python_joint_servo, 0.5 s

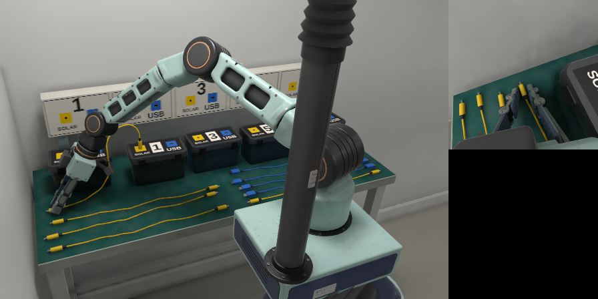R joints -19 69 33 72 -10 24 -50, 513 524 24, 3 53 -85, 100 -8 -1, 23. Torso joints 340. Camera -530 473 795, 78 -35 -52, -39 -92 4
arm.servo_j([-0.338, 1.212, 0.583, 1.261, -0.166, 0.419, -0.871])
arm.gripper.move(0.023)
torso.move(0.340)

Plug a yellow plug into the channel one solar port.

arm.servo_j([-0.343, 1.220, 0.583, 1.252, -0.168, 0.424, -0.873])
arm.gripper.move(0.000)
